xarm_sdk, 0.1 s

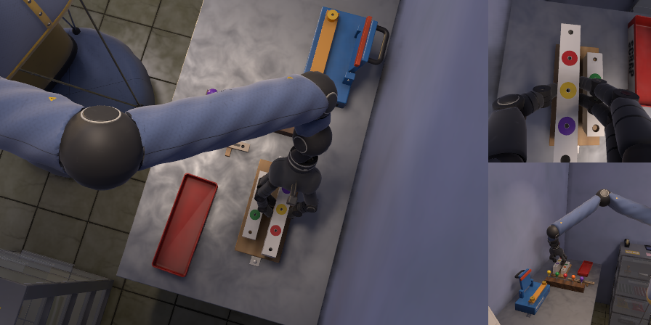R 847 33 858, 10 -47 -88, -94 -33 7, 26, tips 0 -28 176, 15 21 178, -15 21 177. Base. Camera 871 -127 2225, -11 14 -98, 81 59 -1
arm.set_servo_cartesian([847.2, 33.0, 857.7, 175.6, -28.3, -68.6])
arm.set_gripper_position(148)
arm.move_thumb(0.0, -28.3, 175.9)
arm.move_index(15.2, 20.6, 177.6)
arm.move_middle(-15.2, 20.7, 176.8)
base.move(0.0, 0.0, 0.0)

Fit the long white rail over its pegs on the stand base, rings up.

arm.set_servo_cartesian([846.9, 32.5, 855.4, 176.4, -28.0, -69.0])
arm.set_gripper_position(63)
arm.move_thumb(0.0, -6.6, 168.1)
arm.move_index(15.2, 2.7, 170.7)
arm.move_middle(-15.2, 7.1, 171.9)
